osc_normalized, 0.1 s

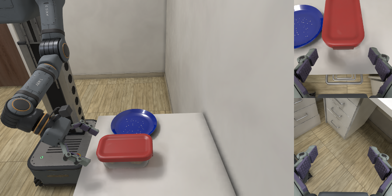R 453 -277 90, 62 47 -63, 70 -70 16, 106. L 549 422 61, 0 78 -63, 100 0 0, 106. Camera 947 600 509, -83 -1 -56, 1 100 -3

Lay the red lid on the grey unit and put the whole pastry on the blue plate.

[0.000, 0.000, 0.000, 0.000, 0.000, 0.000, -1.00, 0.000, 0.000, 0.000, 0.000, 0.000, 0.000, -1.00]
